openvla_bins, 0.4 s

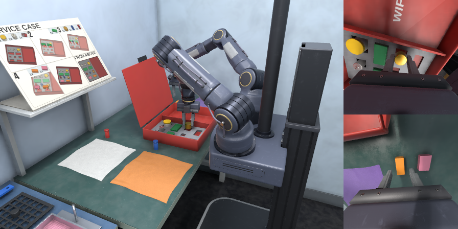R 43 -126 1667, 2 91 41, -87 -18 45, 49. L 88 45 1332, 2 91 42, 96 10 -26, 34. Base. Camera 657, -3 -91 -42

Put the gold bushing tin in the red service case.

128 128 128 128 128 128 113 127 130 128 128 128 128 72 128 128 128
